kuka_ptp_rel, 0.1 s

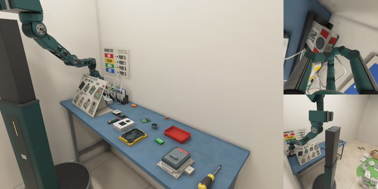R joints -2 43 45 4 -84 23, 703 4 975, 65 -17 -74, 67 -33 66, 2, tips 0 3 142, 11 6 151, -10 6 151. Torso joints 824. Base. Camera -652 -1055 1404, 86 38 -33, 40 -92 0

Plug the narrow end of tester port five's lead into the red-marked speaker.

PTP_REL {A1 -0.03, A2 0.16, A3 -0.92, A4 0.01, A5 0.73, A6 -0.03}
GRIP(26.8)
